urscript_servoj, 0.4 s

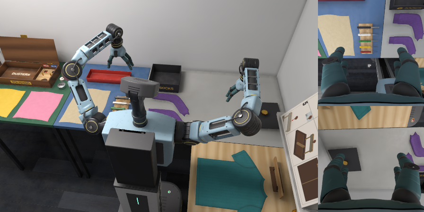R joints 22 129 -12 99 -52 97 90, 332 -476 291, 0 0 -100, 0 100 0, 112, tips 19 -66 131, 19 66 131, -19 66 131, -19 -66 131. L joints 148 32 -127 79 -44 100 -54, 466 205 343, 0 0 -100, 0 -100 0, 112, tips 19 66 131, 19 -66 131, -19 -66 131, -19 66 131. Torso joints 581. Base. Camera -666 -233 1279, 66 13 -74, 16 -99 -3
servoj([0.3885, 2.2575, -0.2084, 1.7302, -0.9015, 1.6978, 1.5642]) # right
rq_move(0) # right
set_thumb([0.019, -0.066, 0.131]) # right
set_index([0.019, 0.066, 0.131]) # right
set_middle([-0.019, 0.066, 0.131]) # right
set_ring([-0.019, -0.066, 0.131]) # right
servoj([2.5902, 0.5548, -2.2107, 1.3830, -0.7763, 1.7537, -0.9507]) # left
rq_move(0) # left
set_thumb([0.019, 0.066, 0.131]) # left
set_index([0.019, -0.066, 0.131]) # left
set_middle([-0.019, -0.066, 0.131]) # left
set_ring([-0.019, 0.066, 0.131]) # left
set_torso([0.581])
set_base([0.000, 0.000, 0.0000])

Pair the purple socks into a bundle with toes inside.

servoj([0.4310, 2.2106, -0.2683, 1.7324, -0.9151, 1.6844, 1.5050]) # right
servoj([2.5926, 0.5564, -2.2104, 1.3861, -0.7761, 1.7536, -0.9492]) # left
set_base([0.002, -0.001, 0.0024])
